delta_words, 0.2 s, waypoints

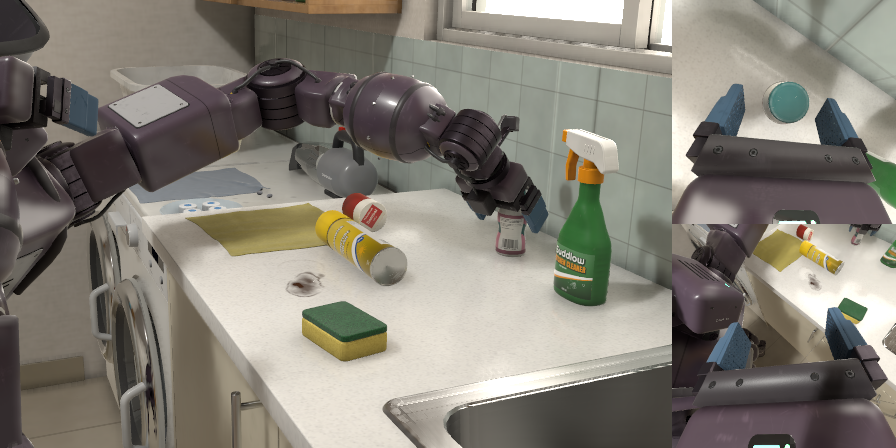R -291 142 849, 33 40 85, 94 -14 -30, 94. L 275 351 1279, 48 74 48, 70 0 -71, 89. Camera 1330, 0 28 96, 100 -1 0

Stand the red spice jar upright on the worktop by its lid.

L left 10 up 10 near 10 tipaway 0
